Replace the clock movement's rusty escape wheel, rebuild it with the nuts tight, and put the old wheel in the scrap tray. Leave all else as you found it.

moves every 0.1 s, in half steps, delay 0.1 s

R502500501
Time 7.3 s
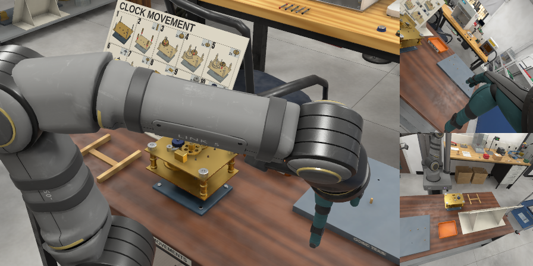C535 R546613364500600501564500577081t513490603i520589604m505589605e455562356

hold
Ri501500500
Rm501500500
Ri502500500m502500500
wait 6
R501500507500500504500
R500502516501502510500
R497504530504504518500e514496487
R494504543504506525500e520494481
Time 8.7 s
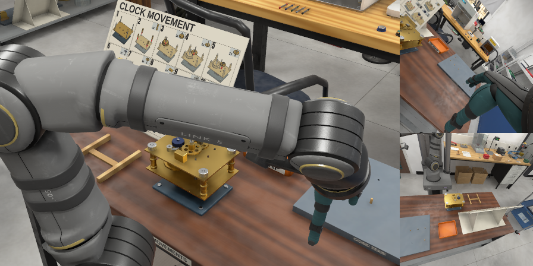C535 R546613366495600501565502576081t513490603i520589604m505589605e456562356

R492506555503508531500e526494478
R491508566501510539500e536494481
R485510576496514544500e541494484
R480510585491518548500e548492488
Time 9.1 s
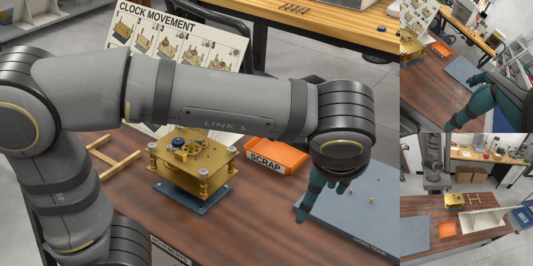C535 R543614375478597503567513573081t513490603i520589604m505589605e460561353

R475512594484522548500e552492493
R470514602477526549500e558494503
R463516607469532547500e559496513
R457516613461536540500e557498525
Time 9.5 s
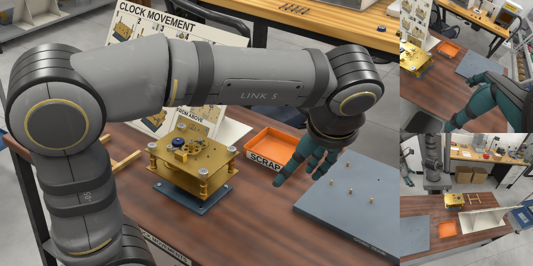C535 R537616393448585497568544559081t513490603i520589604m505589605e471559352

R450518614455540532500e553500537
R443520617450544520500e547502547
R436522618445546508500
R430522617446548495500
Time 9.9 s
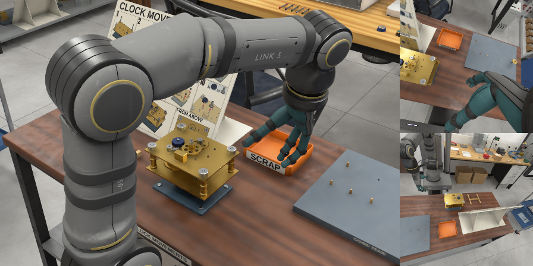C535 R528618410434575490569565531081t513490603i520589604m505589605e478559357

R423522613449548481500e511510570
R417520607454548467500e496512573
R413518602462546458500e480514572
R409514593471544449500e471516568
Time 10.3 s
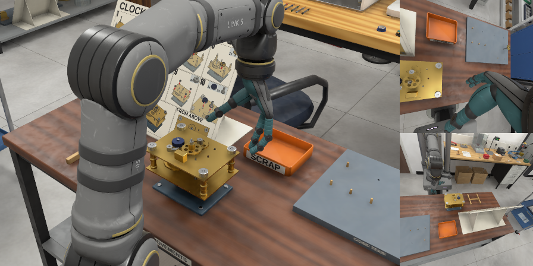C535 R516622429439578484580560490081t513490603i520589604m505589605e481561369

R408510586481540444500e461518561
R407506576491536442500e455518552
R410502566500532443500e449518545
R413498557507528447500
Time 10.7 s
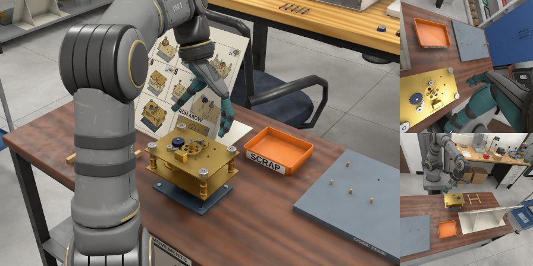C535 R499625445467594487589526463081t513490603i520589604m505589605e473565382

R419496546511522451500
R428494538515518458500
R441494527512514466500
R454494520512510475500
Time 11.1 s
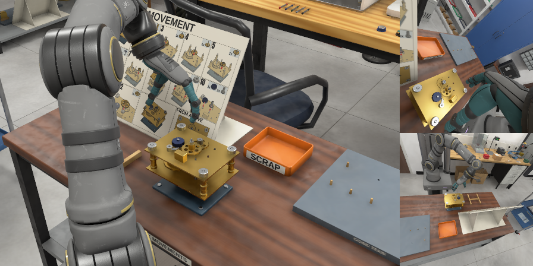C535 R488624451490599495589507454081t513490603i520589604m505589605e467567385

R470496513509506484500
R484496507505504491500
R496498503502502497500
hold
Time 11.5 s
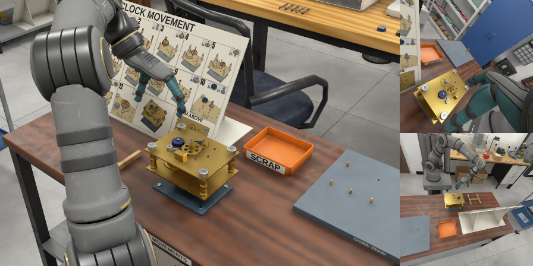C535 R483623454500600500587500451081t513490603i520589604m505589605e464568386

hold
hold
hold
R504498497
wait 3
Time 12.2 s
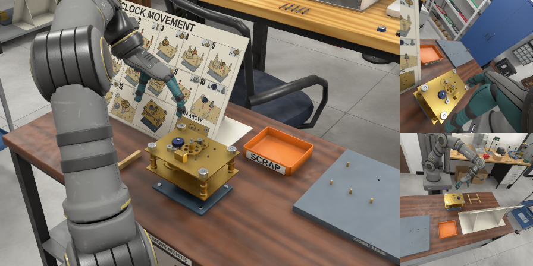C535 R483623454500600500587500451081t513490603i520589604m505589605e464568386

hold
B497496500
B489486500
R505498496 B479474501
B474467501
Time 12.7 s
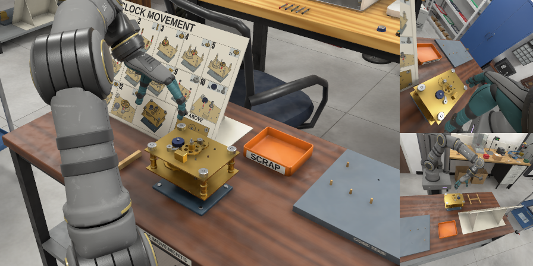C535 R484624450500600499587500451081t513490603i520589604m505589605e464568384

B476469501
B483478500
hold
hold
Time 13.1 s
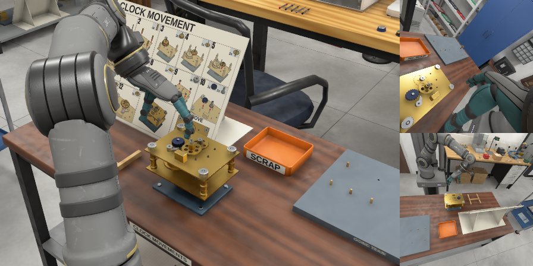C535 R487623435500600500587500451081t513490603i520589604m505589605e467568369

hold
hold
hold
hold
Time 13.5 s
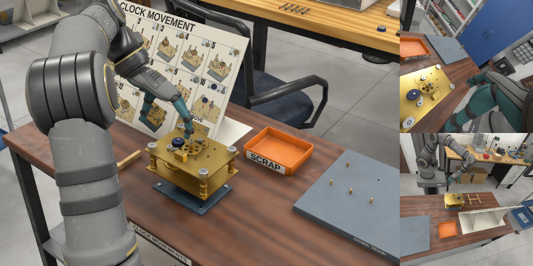C535 R487623436500600500587500451081t513490603i520589604m505589605e468568368

hold
E504500
E523502
E554504
E588506
E613508
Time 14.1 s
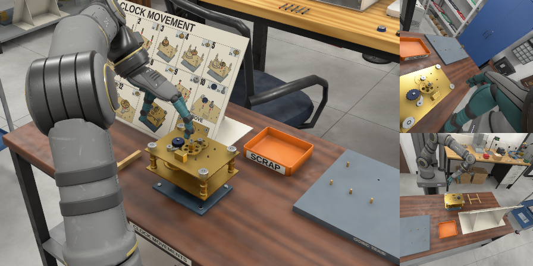C535 R487623436500600500587500451081t513490603i520589604m505589605e468568368

E623508
E614508
E588506
E553504
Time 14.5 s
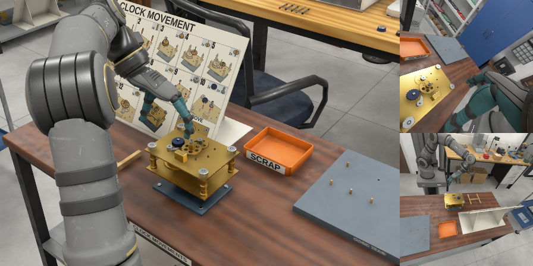C535 R487623436500600500587500451081t513490603i520589604m505589605e468568368

hold
hold
hold
hold
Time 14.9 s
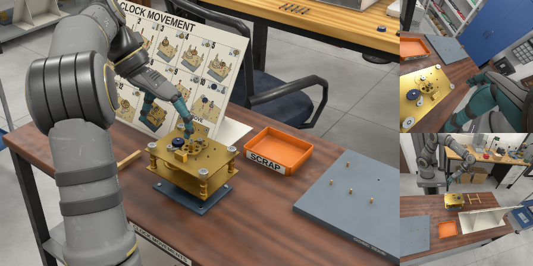C535 R487623436500600500587500451081t513490603i520589604m505589605e468568368

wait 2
R515512495500508500500t500503501i500494501m500496500
R529524491500516500500t500507501i500492501m500492500
R540536487500522500500t500511501m500488500
R544538486500524500500t500512500i500493500m500488500
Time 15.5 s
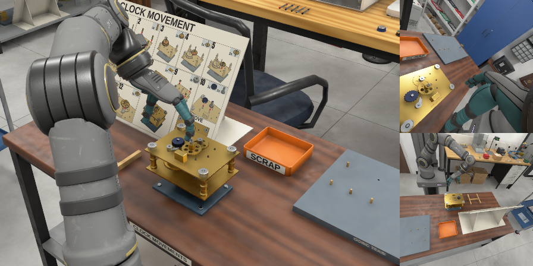C535 R488625435500600500585500448080t513492604i520583605m505586605e468568369

R544540486500526500500t500511500i500490500m500489500
R544540486500526500500t500506500i500496500m500497500
R546540485502526499500t501526497i499486499m500487498
R544540486500524500500t500505500i500497500m500496500
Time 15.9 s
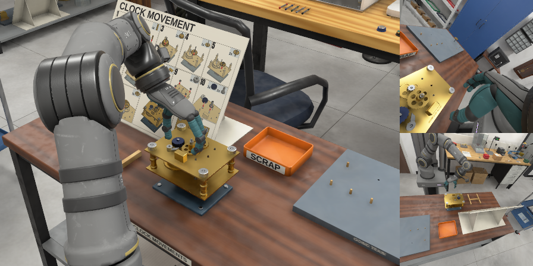C535 R496632433500600500577500436055t513506605i520574605m505573605e469569371

R544538486500524500500t500506500i500493500m500492500
R540536487500522500500t499501501i501495500m500496501
R529524491500516500500t500503500i500495500
Rt500503500i500495500m500495500
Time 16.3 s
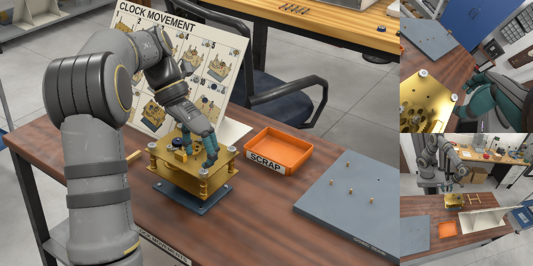C535 R503639431500600500567500426036t513516605i520566605m505564605e471571374

Rt500502500i500495500m500495500
Rt500504499i500498499m500498499
Rt502521494i499490498m500491497
Rt500505499i500498500m500497499
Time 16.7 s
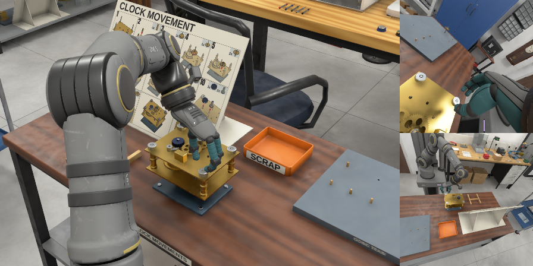C535 R504640430500600500564500423027t513520604i520560605m505559605e471571375

R501504497t501513496i499492499m500492498
R501516497t499489503i501503501m500504502
R503524497
R501524497
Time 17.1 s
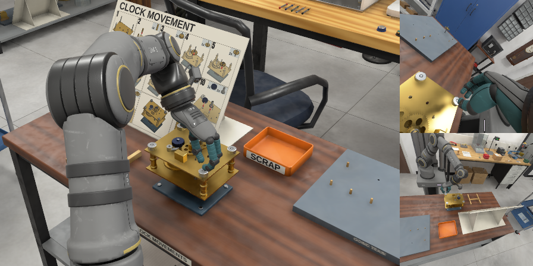C535 R504642430500600500564500423015t513528603i520555605m505555604e471572375

R501522497
R502520499t500498500
R502516499
hold
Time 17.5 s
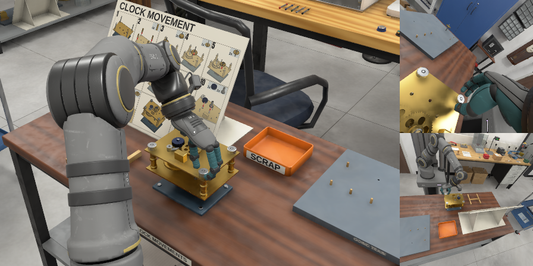C535 R504645430500600500564500423025t513520605i520558605m505558605e471572376

R502504499
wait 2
R502498499
R502496499t500503500i500498500m500497500
Rt500505500i500495500m500495500
Rt500505500m500495500
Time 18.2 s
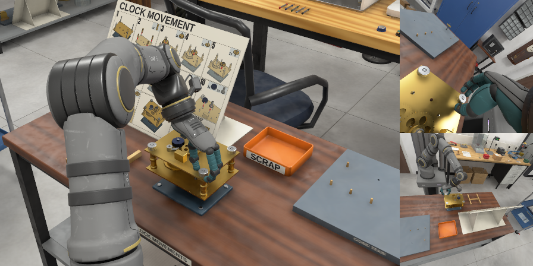C535 R504646430500600500564500423025t513521604i520558605m505558605e471572376

Rt500504500i500495500m500495500
Rt500504500i500495500m500495500
Rt500502500i500495500m500495500
Rt500499500i500495500m500499500
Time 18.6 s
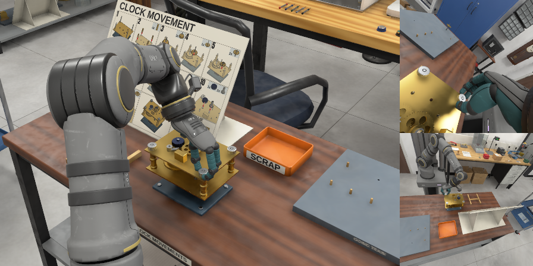C535 R504646430500600500564500423014t513525605i520552605m505552606e471572376

Rt500504499i499499500m500498499
Rt501510497i499497498m500496497
Rt501514496i499496498m500494497
Rt501510497i499496498m500495498
R504498499500476500500
R504498499500434500500t500510497
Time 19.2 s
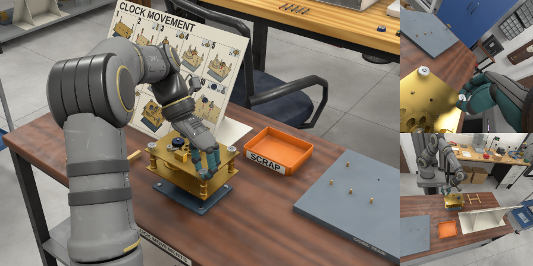C535 R504646430500600500564500423011t513527604i520550605m506551605e471572376

R504498499501396502500
R504498499501374502500
R502498499500368500500
R502498499500366500500t500512496i499496499m499495498
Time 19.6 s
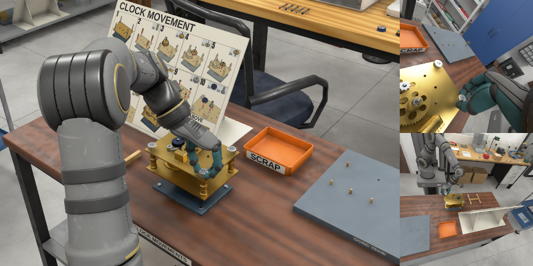C535 R504646430500600500593500462012t513526604i520550605m506550605e472566366

R502498499500366500500t500514496i499495499m499494498
R502500499500366500500
R503500497500372500500
R503500497500380500500m500494497
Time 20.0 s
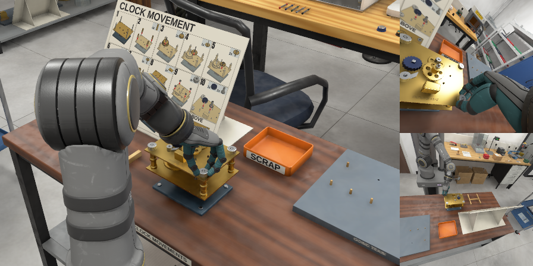C535 R504646430500600499592500539011t513526604i520550605m505550605e477560349

R503500497501388502500e533498445
R504500499501400502500
R504500501503410501500
R504498501502416499500t499512496i499493498e562508482
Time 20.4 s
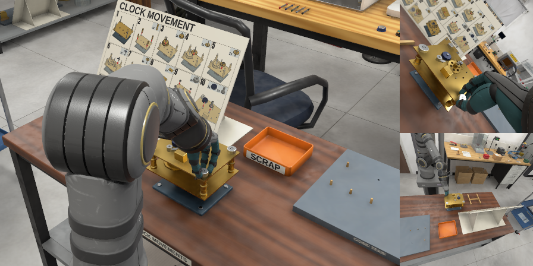C535 R504646430500600499547501588011t514528604i520551606m505551605e482559339

R504496501502412499500
R504498501501400502500
R503500501499388503500
R503502501499376503500
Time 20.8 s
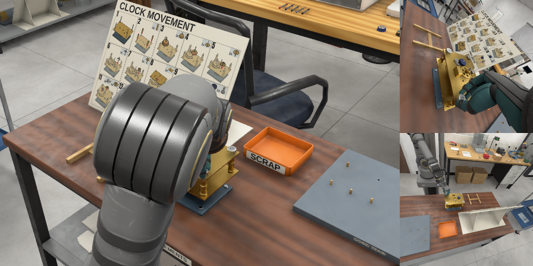C535 R504645430501600500488500599011t514527604i520550606m505551605e504565334

R503502501499370503500
R504502501499368503500t498513495
R504502501498366501500
R503502501498366501500
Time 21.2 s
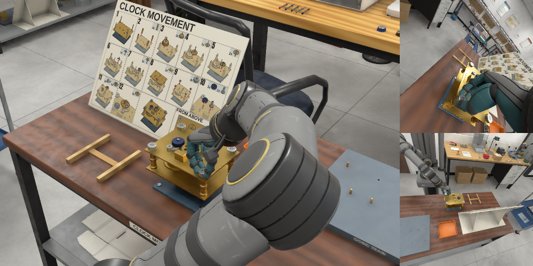C535 R504645430500600500423500564011t514527604i520550605m505550605e528583341

R503502501498366501500
R503502501498366501500
R503500501498386501500
R503500501498426501500
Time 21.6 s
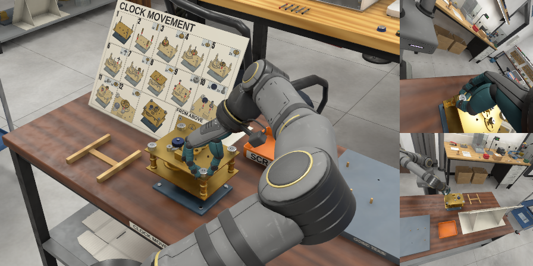C535 R504646430500600501400500501011t513527604i520550605m505550605e533593355

Rt498507498i500497499m500497499
Rt500501500i500499500m500499500
R501500502500520500500t500499500i500501500m500501500
R503500501499562498500t500499500i499502500m500502500
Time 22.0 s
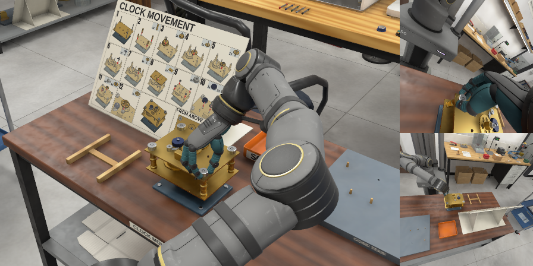C535 R504646430500600500405500469012t514526604i520550605m505551605e531597363

R502498499500602500500t499498500i499502500m500503500e505452410
R504496499500624500500t500498500i500503500m500503500
R502496499501632502500t500497500i500502500m500503500
R502496499501636502500t500498500i500501499
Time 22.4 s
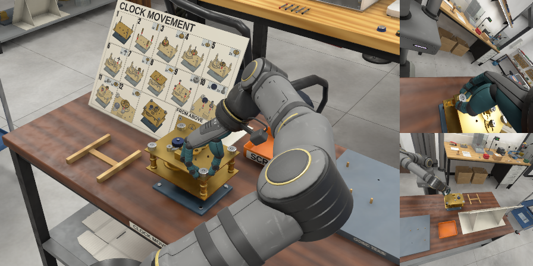C535 R504646430501600500401501515018t513524604i520554606m505553605e532591352

R502498499501636502500t500500499i499502499m500502500
R501498497501636502500t499500500
R502498499501632502500
R504498499502628499500
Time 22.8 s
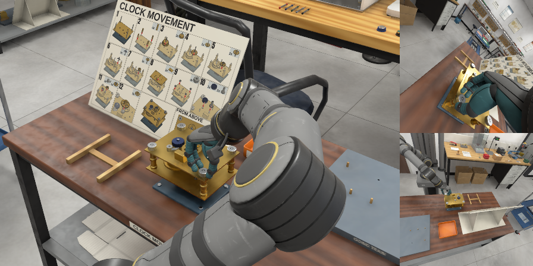C535 R504645430500600500441501581021t513522604i520556605m505556605e521575336

R504500499502622499500e319422512
R502506499500608500500
R499510498499594503500
R499510498499584503500
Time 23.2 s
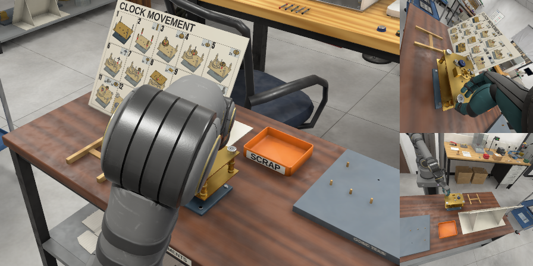C535 R505644430501600500509500600022t513522604i520557605m505556605e492561336

R502504499500588500500
R503500501502594499500m501501500
R503496503504606499500
R503496503504616499500
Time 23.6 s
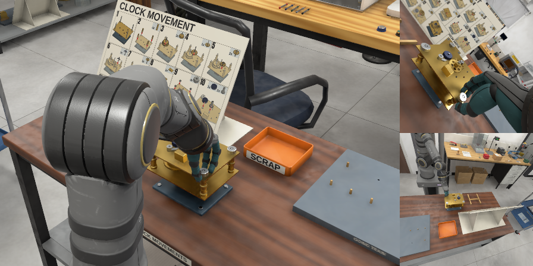C535 R504646429499600498557502582022t513522604i519557605m505556605e481559340

R503496503501626497500
R503496501501632497500
R500498500499634498500e457530602
R498498501500636500500
